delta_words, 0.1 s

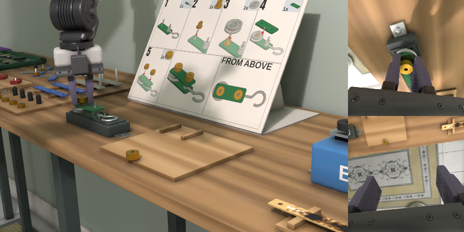R -84 -15 576, 28 92 29, 69 3 -73, 94. L -202 235 986, 0 100 0, 97 0 23, 21. Camera 291, -1 28 96, 100 4 0

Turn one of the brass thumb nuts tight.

R right 0 L near 1 cw 29 close 8
